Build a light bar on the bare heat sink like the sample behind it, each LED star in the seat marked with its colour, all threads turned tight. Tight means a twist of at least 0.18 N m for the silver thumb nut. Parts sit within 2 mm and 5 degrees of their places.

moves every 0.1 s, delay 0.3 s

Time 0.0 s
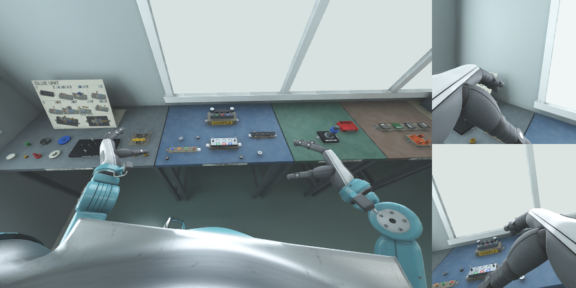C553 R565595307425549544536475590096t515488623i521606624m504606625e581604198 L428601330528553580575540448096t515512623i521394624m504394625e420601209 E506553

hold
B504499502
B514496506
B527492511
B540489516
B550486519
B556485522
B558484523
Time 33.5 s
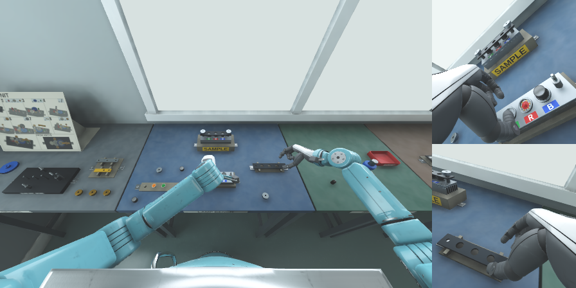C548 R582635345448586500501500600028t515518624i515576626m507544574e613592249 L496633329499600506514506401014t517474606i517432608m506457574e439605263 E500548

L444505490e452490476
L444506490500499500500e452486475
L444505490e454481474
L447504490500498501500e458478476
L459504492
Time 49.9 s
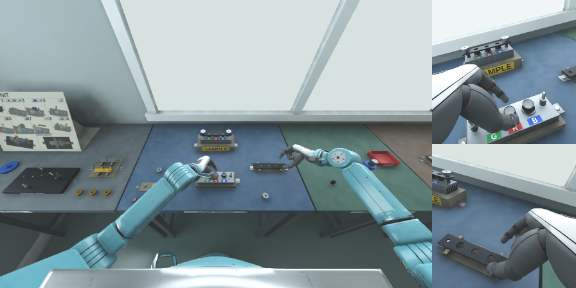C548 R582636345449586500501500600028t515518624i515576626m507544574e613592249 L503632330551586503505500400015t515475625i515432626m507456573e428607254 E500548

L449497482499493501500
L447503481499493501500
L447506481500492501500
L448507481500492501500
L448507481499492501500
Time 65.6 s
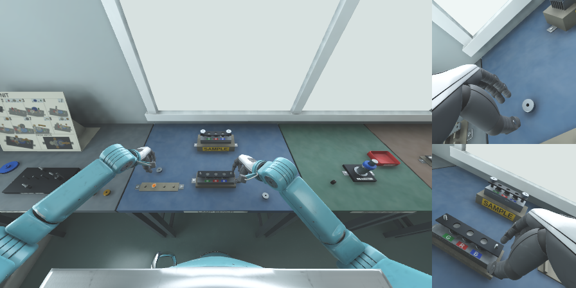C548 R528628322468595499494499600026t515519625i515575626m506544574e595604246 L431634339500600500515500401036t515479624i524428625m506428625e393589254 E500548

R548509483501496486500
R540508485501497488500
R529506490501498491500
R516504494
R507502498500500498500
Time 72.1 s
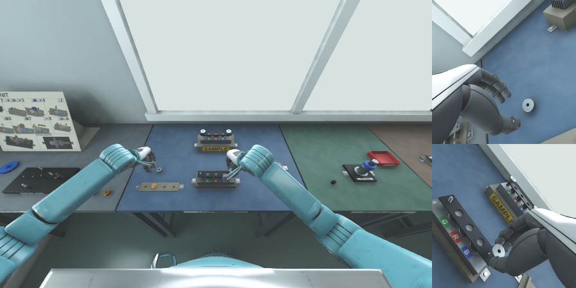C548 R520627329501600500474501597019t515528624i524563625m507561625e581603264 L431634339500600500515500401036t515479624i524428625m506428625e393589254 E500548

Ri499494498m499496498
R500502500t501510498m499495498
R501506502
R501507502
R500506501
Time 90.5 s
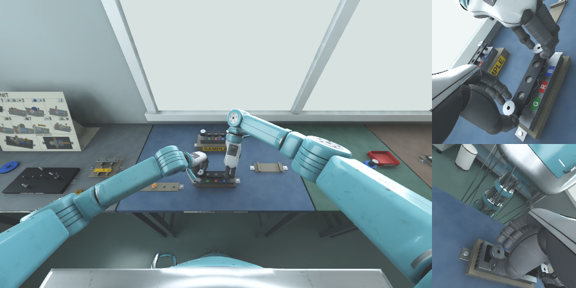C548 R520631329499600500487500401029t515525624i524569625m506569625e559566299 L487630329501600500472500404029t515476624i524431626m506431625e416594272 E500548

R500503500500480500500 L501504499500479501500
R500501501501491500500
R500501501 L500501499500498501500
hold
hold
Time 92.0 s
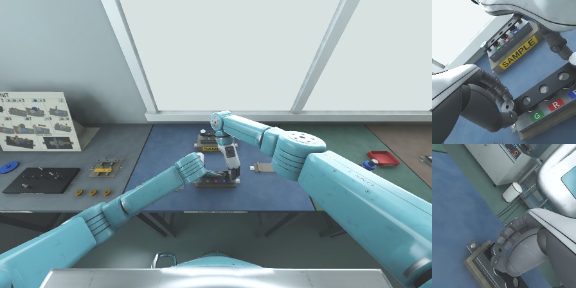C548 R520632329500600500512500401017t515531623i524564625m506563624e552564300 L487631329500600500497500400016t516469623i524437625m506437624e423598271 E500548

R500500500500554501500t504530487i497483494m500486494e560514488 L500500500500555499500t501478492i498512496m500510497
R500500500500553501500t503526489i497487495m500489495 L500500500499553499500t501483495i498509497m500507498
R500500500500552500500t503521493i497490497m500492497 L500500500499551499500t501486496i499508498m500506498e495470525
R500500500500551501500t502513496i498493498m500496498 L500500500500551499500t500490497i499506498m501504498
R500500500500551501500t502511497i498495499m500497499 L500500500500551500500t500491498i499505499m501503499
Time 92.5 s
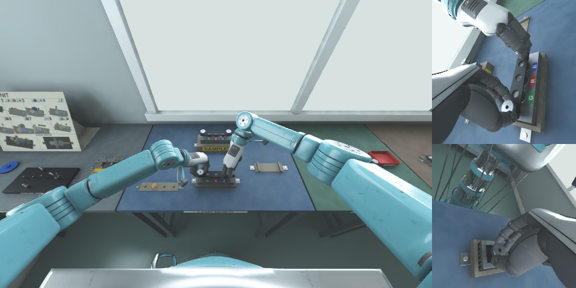C548 R520632329501600501424501435017t515531623i525563625m506562624e581571296 L487631329499600500415499448017t515469624i524438625m505437625e407583278 E500548

R499500499499551501500i499494499 L500500500500553500500t500492498
R499500499499551501500t502513496i499493498m500495498e521521472 L500500500499554500500t500490497m500504498
R499500499500552501500t502517495i499491497m499493498e508535466 L500500500499553500500i499506498m500505498
R499501500500554500500t503518494m499493497 L501500499500553500500m500504499
R499500500500555500500t503520494i498489497m499491497 L501500499500555500500t500489497
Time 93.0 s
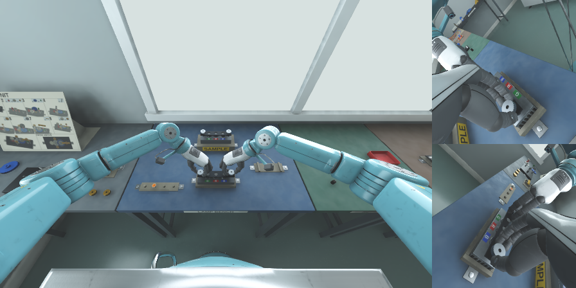C548 R520631329501600500401501514018t515530624i524564625m506563624e598574286 L487631329500600500405500530018t515470624i524437626m506437625e414576288 E500548

R499500501500555500500 L500500500500556500500t501486496i498507498m500505498e558480516
R499500501501556500500e464533485 L501500500501556500500t501485496m500506498
R499500501501556500500i498490497m500493497 L501500500501556501500
R499500500500556500500t503518494i498491497 L500499499501556501500t500486496e541486502
R499500500500544499500t503516495i499493497m501495498 L500499500500544501500
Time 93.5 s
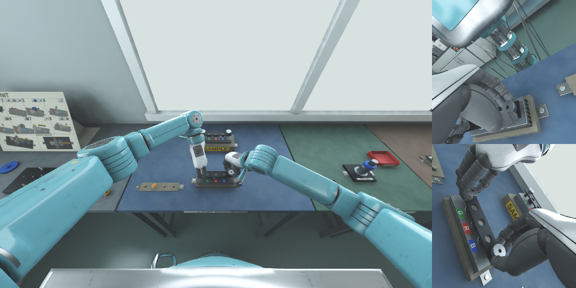C548 R520631329500600500466500594017t514530624i524563625m505562625e592594271 L487631329501600500483500599018t516471624i524438625m507437625e447566300 E500548

R499500500500522499500t503514496i499493498 L500500500500522501500t499487496m499504498
Ri499494498m500496498 Lt499488497i499506498
R500500500499501499500 Lt499489497
hold
Ri499493498
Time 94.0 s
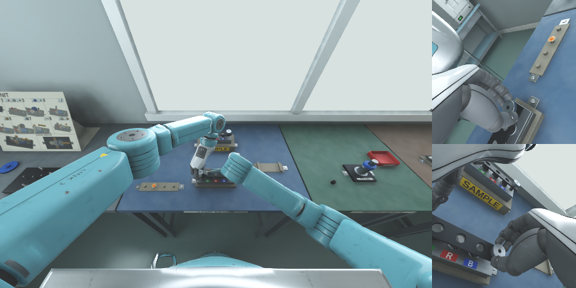C548 R520631329499600501525499597018t514530624i524563625m507562625e577601269 L487631329500600500542500591018t516471624i524438626m506438625e459562300 E500548

R500500500499499499500t502507498i499496499m500498499 Lt499494498i500503499m500502499
R500500500499497499500t499500500i501500500m501500500 L501500500500498500500t500499500i500499500m500500501
R499500500499492500500t500499500i500501500m500501500 L500499500500492500500t500501500m500499500
R499499500500486500500t500499500i500502500m500502500 L500498500500486500500t500502500i500498500m500498500
R499499500500474500500t500498500i499503500m500503500 L500498499500475500500t500502500i500498500m500498499
R500499500500460499500t500498500i500503500m500503500e538484505 L500499500500460500500t500502500i500497500m500497500
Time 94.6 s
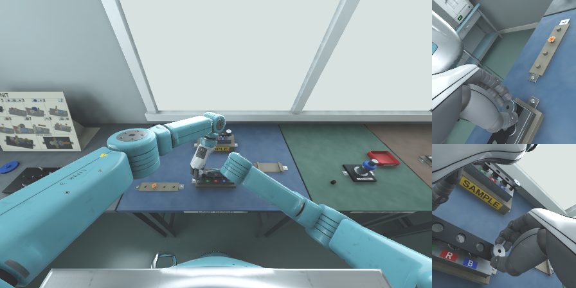C548 R520631329500600500522500597020t514528624i524564625m506563625e577600269 L487631329500600500539500592020t516471624i524436626m506437625e458563300 E500548

R500500500499451500500t500497500i500503500m500503500 L499500500500450500500t500503500
R500500500499448500500t500498500 L499500500500448500500e447510498
R500500499499448500500 L499500500500448499500t500501500i500498500m500498500
R501500500499448501500m500501500 L500500500500447499500
R501500501499447501500 L500500500500447499500e444510482
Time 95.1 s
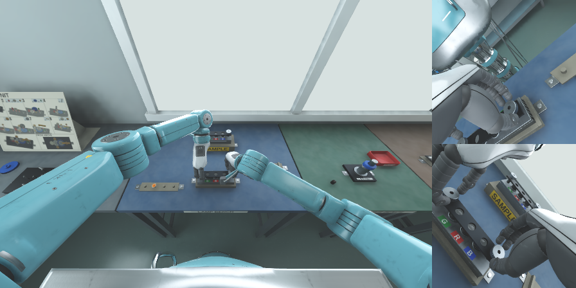C548 R520631329501600500468500595026t514526624i524567625m506567625e591595271 L487631329500600500485500599026t516474624i524433626m506434625e447565300 E500548

R501499501500447501500t501500500i500501500 L500500500500447500500
R500499501500448501500 L499501500500448500500
R499500500499449500500 L500500499500449499500
R499500500499450500500 L500500499500449499500e468507477
R499499500500450500500 L501500498500450499500e481522473
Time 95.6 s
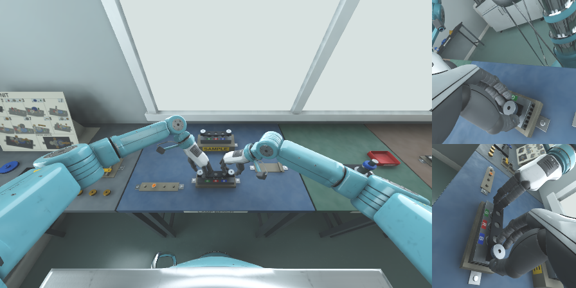C548 R520631329501600500404501528029t514525624i524568625m506568625e600580281 L487631329499600500410499543029t516476624i524431626m506432625e418570294 E500548

R500499500500450500500 L501500499500450499500e493535469
R500500500500450500500 L500500500501449500500
R499500500500449500500 L500500501501449500500
R500500500500449500500 L500500501501448500500
R500500500501448499500 L500500501500447500500
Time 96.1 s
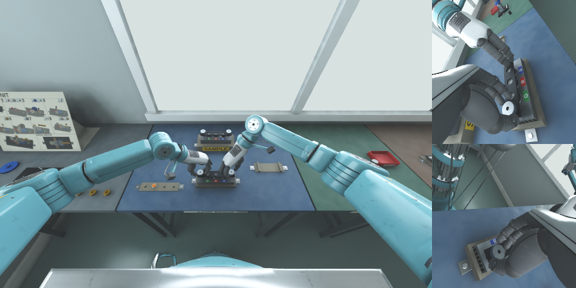C548 R520631329500600500420500440029t515525624i524569625m506568625e582574294 L487631329500600499411499454029t516476624i524431626m506432625e405579280 E500548

R500501500501447499500e452482504 L500500501500446500500
R500501500501451499500 L500501500500450501500
R501502501500464499500 L501503499500463501500
R500503500500477500500 L501503499500477501500
R500502500500489500500 L500502499500489501500
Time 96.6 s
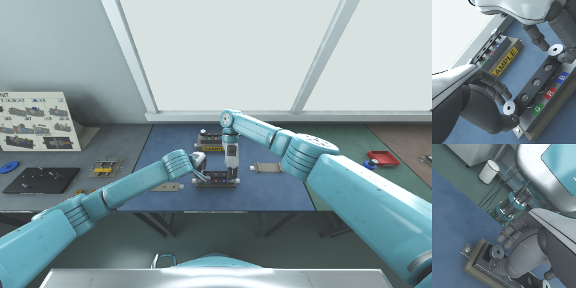C548 R520631329499600500502500400029t515525624i524569625m506568625e555565300 L487630329501600500487500401029t516476624i524431626m506432625e418594273 E500548

hold
hold
hold
R499500500501501500500t500504500i500496500m500497500 L500501500499501500500t499496500i500505499m501503500
R499500500500502500500t500505500i500495500m500496500 L500501501499502500500t499495500i500506499m501504500
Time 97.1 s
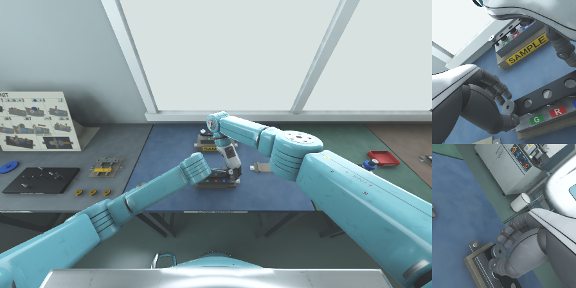C548 R520631329500600499540500408029t515525624i524569625m506568625e548563299 L487631329501600501526500403029t516476624i524431626m506432625e429599272 E500548

R500500500500504500500t500505500 L500501501500503500500i500505500
R500500500500505500500i500499500m500499500 L500500500500505500500t500499500i500499500m500499500
R500501500500508500500t501515496i499494498m500495498 L500500499500509500500t502486496i499505499m499505498
R500501500500515500500t503528489i498487495m500489495 L500500500500515500500t503472490i498512496m499512495
R500500500500531500500t503524491i498489496m500490496e520500503 L500500500500531500500t504464483i497518493m499517492
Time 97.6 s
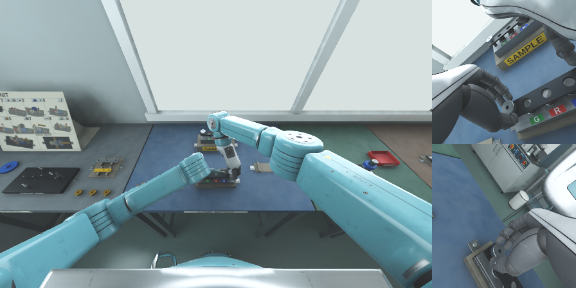C548 R520631329500600500536500407022t515528625i524565625m506565625e548564299 L487631329501600500522500402021t515472624i524436625m507435625e429598272 E500548

R500500500500546500500i498487496m499489496 L500500501500546500500t504467485
R500500500500553500500t503523491m499489496e552507501 L500500500500554500500t503468485m499516493e457472508
R500500499500554501500 L500500500500555500500t503470486i498516494m500515494
R500500500500553501500t502522492i498488496m500491496 L500500500499554499500t502472488i498515495m500513495
R500500500500551501500t502520493i498489497m500492497 L500500500499552499500t501477491i499512496m500511496
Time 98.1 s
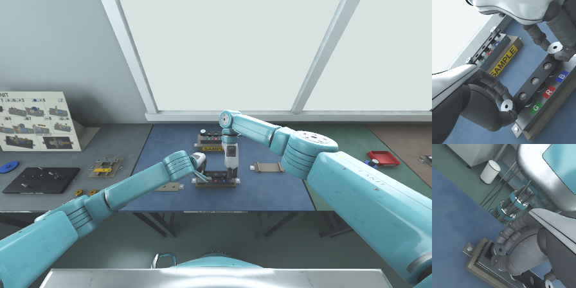C548 R520632329501600501473501404017t515531624i524564625m506563624e562565300 L487632329499600500459500409016t516468624i523437625m506437624e412591274 E500548

R500500500500550500500t502519493i498490497m500493497 L501500500500550499500t501480493i499510497m500509497e497471522
R500500500499549500500t502518494 L501500500500548500500t500482494i499509497m500508497
R499500500500548501500i498491497 L501500500500548500500t500484495i499508498m500507498
R499500500500548501500t502517495m500494498 L501500499499549499500t500486496i498507498m500506498
R499500500500548501500t502516495e526510478 L501500499499549499500
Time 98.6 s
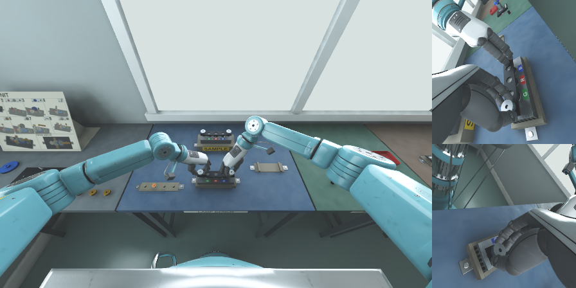C548 R520632329501600500406501465017t515531624i524564625m506563624e590572292 L487632329499600501402499479017t516469624i524437625m506436624e407576284 E500548

R498500499500548501500i499492498e513526472 L501500499499550500500
R498500500500549501500e500540467 L501500499500551501500t500483495m500507498
R499500500500553501500e489541470 L501500499500553501500t500482494i499508498m500507497
R499500501500555500500i498493498 L501500499500555501500
R499500501500556500500 L501500499499557501500
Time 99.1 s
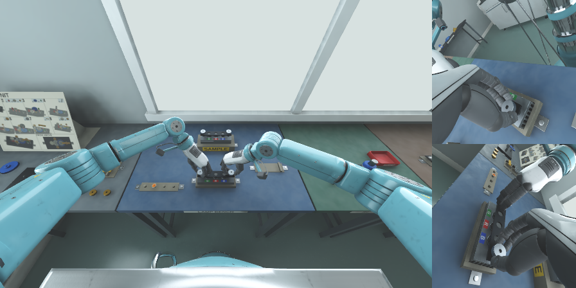C548 R520632329501600500409501542018t514530624i524563625m506563624e601578282 L487632330500600500417500556018t515470624i523437625m506437624e420573293 E500548

R499500501500556500500t503515495i498494498m500495498 L501499498499557501500
R499500500500556500500t503515496i499494498 L501499498500556501500e548487502
R499500500500552499500 L501499498500552501500t499483495
R499500500500533499500t504517495i499493498 L501499499500534501500
R499500500500513499500
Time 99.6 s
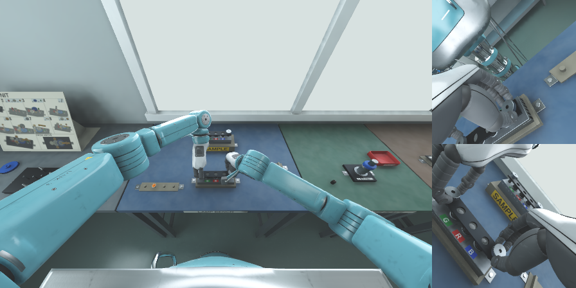C548 R520632329499600500486500599018t514530624i523563625m506563624e589596270 L487632329501600500503500600017t516470624i524437625m506437624e450565300 E500548

L501499499500503501500
Lt499485495i499507498m500506498
Lt499486496
Rt503512497i499495499m500496499 Lt499490497i499505499m500504499
R500500500499498499500t501504499i500498499m500499499 L500500499500498501500t500496499i500502499m500502499
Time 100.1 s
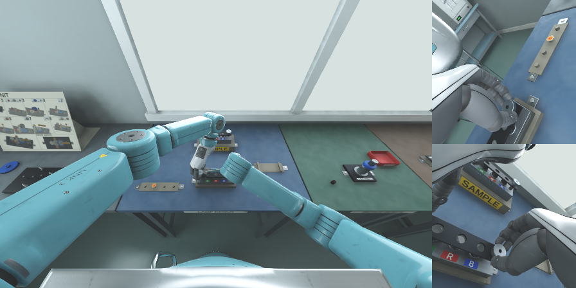C548 R520632329499600501526500597018t514530624i524563625m506563624e576601269 L487632330501600500542500591017t515469624i524437625m506437625e458563300 E500548

R500500500499495499500t500499500i500501500m500501500 L500500499500495501500t500501500i500499500m500500499
R500499500499489499500t500499500i500501500m500501500 L500499499500489500500t500501500m500499500
R499498501500481500500t500499500i500502500m500502500 L500497499500481500500t500501500i500498500m500498500
R500499500500467500500t500498500i500503500m500503500 L500498499500468500500t500502500i500497500m500497500
R500500500499454500500t500498500m500503500e542481507 L500500500500455500500t500502500i500496500m500497500e466506502
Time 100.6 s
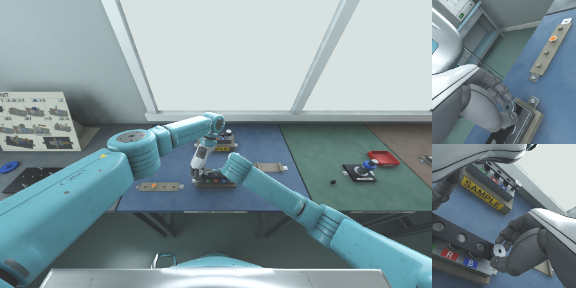C548 R520631329500600500518500598021t514528624i524564625m506564624e578600269 L487631329500600500535500594021t515472624i524436625m506435625e458563300 E500548

R500500500499449500500 L500501500500448500500t500502500m500499500
R500500500499448500500i500501500 L499500500500447500500i500499500
R500500499500447500500i500501500m500501500 L499500500500447499500i500499500m500499500
R501500500500447501500i500502500m500501501 L499500500500447499500e444512484
R501500501499447501500t501499500m500501501 L500500500500447499500
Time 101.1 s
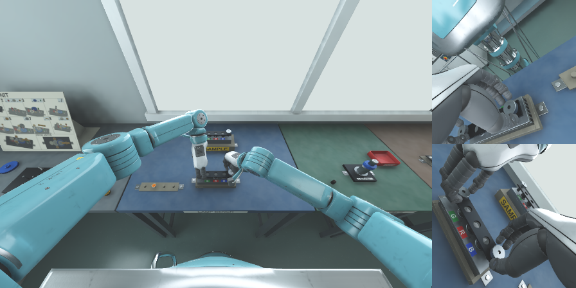C548 R520631329501600500451500587027t514525624i524567625m506567625e593593271 L487631329499600501466499594027t515474624i524432625m507433625e444566300 E500548

R501500501499448500500 L500500499500447499500
R500500500499449500500m500501500 L499501499500448499500
R499499500499449500500 L499500499500449499500
R499499500500449501500 L501500499500450499500e475514475
R499500500500450501500 L502500499500450499500e490532469
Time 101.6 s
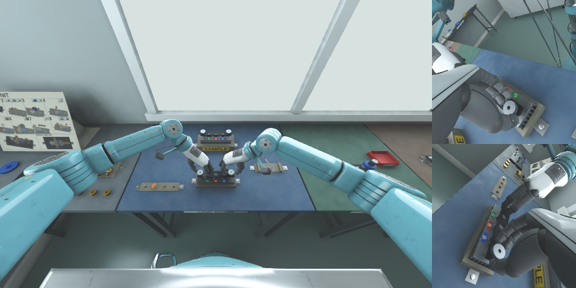C548 R520631329501600500400501501029t515524625i524569625m506568626e596578284 L487631329499600500401499516028t515475624i524431625m507432625e412573289 E500548

R500500500500449500500 L501500500500449499500e501537469
R500499500500448499500 L499500500500447500500
R500500500500448499500 L500500500500447500500
R500500500501447500500 L500500501501446500500
R500500500501447500500e449482506 L500501501500446500500
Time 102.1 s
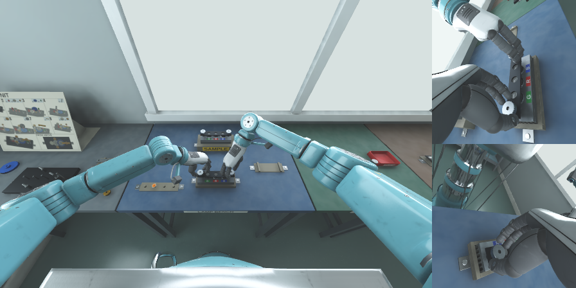C548 R520631329500600500433500426030t515524624i524569625m506569625e579573295 L487631329500600500422500438028t515475624i524431625m507432625e406583278 E500548

R500500501501448499500 L500501500500447501500
R500501501501458499500 L500502499500458501500
R500503500500472499500 L501503499500471501500
R501503500500485499500 L501502499500485501500
L500501499500494501500
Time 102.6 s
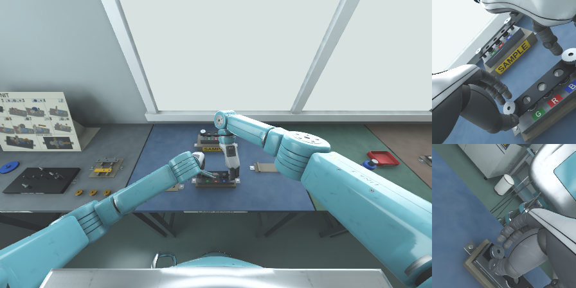C548 R520631329499600500521500402030t515524624i524569625m506569625e552564300 L487631329501600500506500400028t515475624i524431625m507432625e423598271 E500548

hold
hold
R499501500500501500500t500502500i500499500m500498500 L501501500499502500500t500498500i500502500m500501501
R499501500500502500500t500506500i500496500m500495500 L501501500499503500500t500495500i500505500m500504501
R500500500500503500500m500495500 L500500500500503500500t500495500
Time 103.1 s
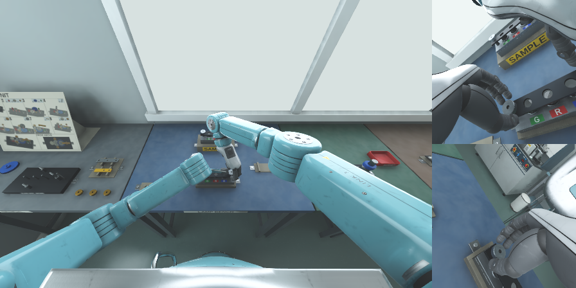C548 R520632329500600500540500408030t515524624i524569625m506569625e547564299 L487632329500600501526501404028t515475624i524431625m507432625e431600270 E500548

R500500500500505500500i500496500m500496500 L500500500500505500500t500496499i499502499m500502499
R500500500500509500500t500503499i500499500m500499499 L500500500500509500500t501485496i499506498m500506497
R500500500500515500500t501514496i499495499m500495498 L500500500500515500500t503475491i498511497m499511495
R501500500501530500500t503523492i498491497m500490496e523500505 L500500500500531500500t503469487i498515495m499515494e469488504
R500500500501546500500t503525490i498488496m499488495 L500500500500546500500i498516494m499515493
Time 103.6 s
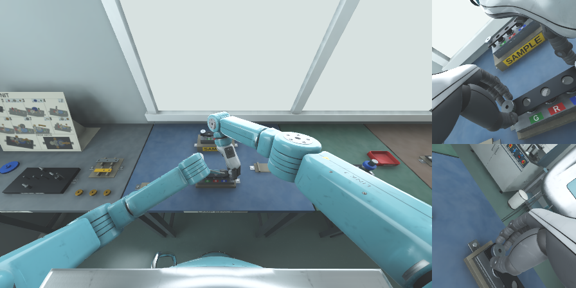C548 R520632329500600500534500406021t515528625i524565625m506564625e547564299 L487632329500600500519500402021t515471624i524435625m507435625e430600270 E500548

R500500500500554500500t503525491i498487496m499487495e553507502 L500500500500554500500i498515495m500515494
R500500500499555501500t503524491m499488495 L500499500500555500500t502474489i497514495m500514494
R500500500500553501500t502517495i499491497m500492497 L500499500499554499500t502476491i497512497m500512496
R500500500500551501500t502514496i499493498m500495498 L501500500499551499500t501481493i498509497m500509496
R500500500500549501500t501512497i499494499 L501500500500549499500t501484494i499507498m500508497e496472523
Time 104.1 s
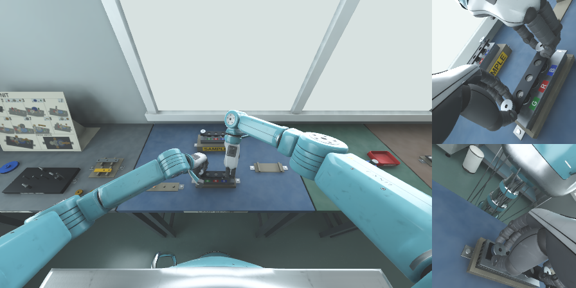C548 R520632329501600501464501407017t515531624i524564625m506562624e562566300 L487632329499600500450500414016t516468624i525437625m506436625e413592272 E500548

R500500500500548501500t501511497i499495499m500496499 L501500500500549499500t500487496i499506498m500506498
R499500500500548500500t501510497i499496499m500497499 L501499500499549500500t500488497i499504499m500505499
R499500500500548500500 L501499500499549500500t500486496i499506498m500506498
R499500500500548501500e526510478 L501500499500549500500t500484495
R498500499500548501500t502512497i499495499m500496499e515526472 L501500499500550500500t500485495
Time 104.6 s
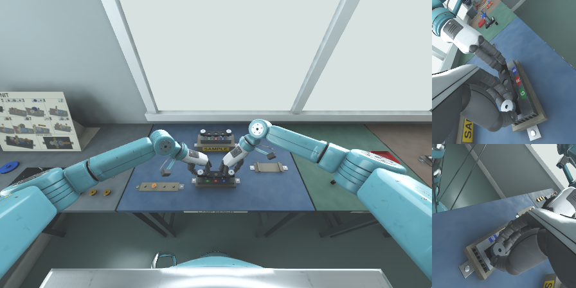C548 R520632329501600501404501473018t515530624i524564625m506563625e590572292 L487632329500600500401500488018t516469624i524437625m506436625e407578283 E500548

R498500499500550501500t502515496i499494498m500495498e501541467 L501499499499551500500
R499500500500553501500t503517495m500494498e490541469 L502499498499553500500t500484495
R499500501500555501500t503516495 L502499498500555501500t500482494i499507498m499507497
R499500501500556500500t504515496m500495498 L501499498500556501500t500481494i499508498
R499500500500556500500 L501499498500557501500e556482508
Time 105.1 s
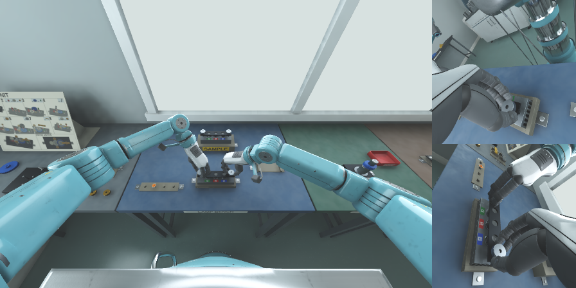C548 R520632329501600500419501558018t514530624i524563625m506562625e601582278 L487632330501600500430500571018t516470624i524437625m507436625e426572295 E500548

R499500500500556500500 L501499498500557501500m500508497
R499500500500552499500 L501499499500553501500e536487500
R498499500500533499500 L501499498499533501500t499483495i498507498m500507498
R498500500500513499500 L501499498499513501500
R499500500 L501500498t499485496m500506498
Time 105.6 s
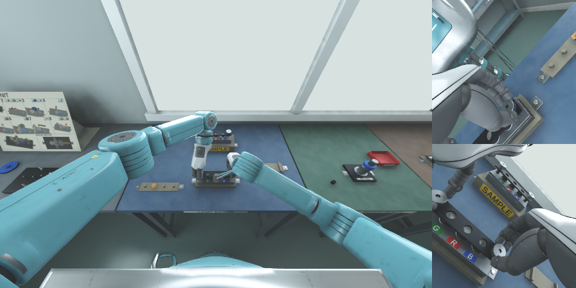C548 R520632329499600500506500600018t514530624i524563625m506562625e585598269 L487632329501600501523499597017t516469624i524437625m506437625e454564300 E500548

Lt499487496i499506498m500505498
Rt503511497i499497499m500496498 L501500498500500501500t499491497i499504499m500504498
R499500500500498499500t501504499i500499499m500499499 L501500498500498501500t500497499i500501499m500501499
R499500500500495499500t500499500i500501500m500501500 L501499498500495501500t500501500i500499500m500499500
R499499501499489499500t500499500i500501500m500501500 L501498498500489500500t500501500i500499500m500499500
R499498501499481500500t500498500i500502500m500502500 L500498498500482500500t500501500i500498500m500498500
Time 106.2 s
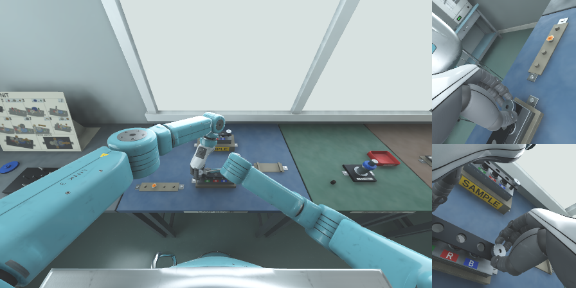C548 R520632329499600500526500597018t514530624i524563625m506562625e576601269 L487632330501600500542500591018t516469624i524436625m506436625e459562300 E500548

R500498500499467500500t500498500i500503500m500503500 L500499498500468500500t500502500i500498500m500497500
R500499500499454500500t500498500m500503500 L499500499500455500500t500503500i500496500m500496500
R500500500500448500500i500501500e543475510 L499500500499448500500i500498500e453509500
R500501499500447500500t500498500m500502500 L499500500499447500500
R501501499499448500500i500501500 L499500500500447500500
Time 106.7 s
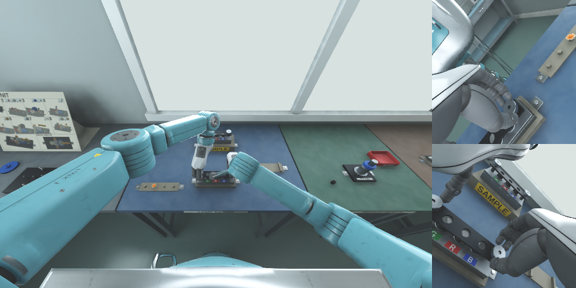C548 R520631330500600500487500599025t514526625i524566625m506566625e588596270 L488631329500600501505499600025t515474625i524433625m506433625e449564301 E500548

R501500500499448500500t501500500i500501501 L499500499500447500500
R501500501499448500500 L499500499500447499500e445509480
R501500501499448500500i500501501 L499500500500447499500
R500499501499448501500m500501500 L500500500500448499500
R499499500499449501500 L500501499500449499500
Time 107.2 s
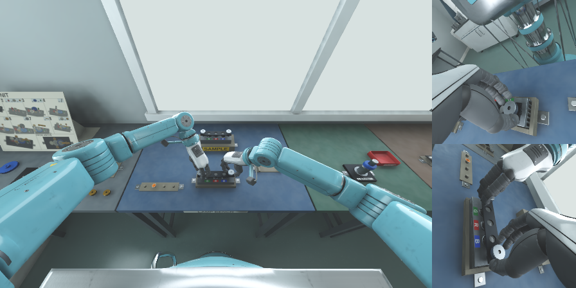C548 R520631329501600500416501554028t514524624i524567625m506568625e600584277 L487631329499600501427499568028t515475625i524432625m506431625e426569297 E500548

R499500499500449500500 L501500498500450499500e475518474
R499500499500449500500 L501500498500450499500e490537467
R499500500500449500500 L500500499500448499500e502544466
R500500500500448500500 L499500501500447500500
R500500500500448500500 L500500501500447500500
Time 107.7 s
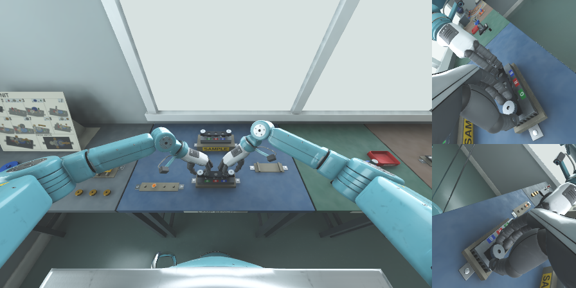C548 R520631329500600500407500464029t515525624i524568626m506569625e589576290 L487631329499600500402499480028t515475625i524432625m506431625e406573285 E500548

R500500500500448499500 L500500501500446500500
R500500500501447499500e447481506 L500500500500446500500
R500500500501448499500 L500500500500447501500
R501501501501458499500 L500501499500458501500
R501502501500471499500 L501503499500471501500
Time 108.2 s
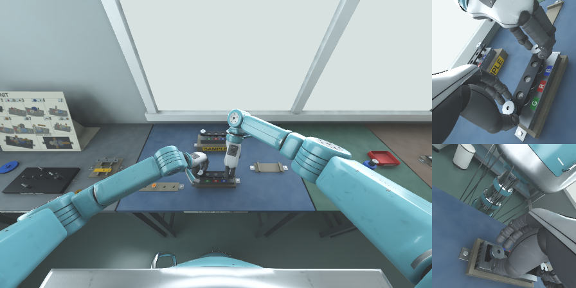C548 R520631329499600499485499401029t515525624i524568626m506569625e556566300 L487631329501600500470500405028t515475625i524432625m506431625e417595272 E500548

R500502501500485500500 L501503499500484501500
hold
hold
R500501499t500502500i500497500m500499501 L500501500500502501500t500497500i500501500m500502500
R500501499500502500500t500506500i500494500m500496501 L499501501t500494500i500504500m500505500
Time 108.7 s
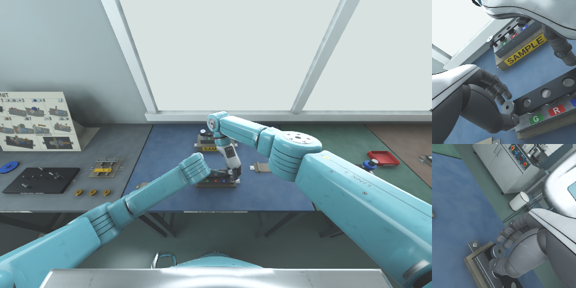C548 R520631329500600499539499408029t515525624i524568626m506569625e547564299 L487631329501600501525500403028t515475625i524432625m506431625e430600270 E500548

R500500500500504500500m500495500 L499501501500503500500
R500500500500505500500t500501500i499498500m500499500 L500500500499505500500i500504500m500504500
R500500500500508500500t501508497i499496498m500497498 L500500500499509500500t500492498i499502500m500502499
R500500500500515500500t502516495i498492497m500494497 L500500500500515500500t501483494i499506498m500507497
R500500500500531500500t503520493i498490496m500492496e520499504 L500500500500531500500t502478492i498509497m500509496
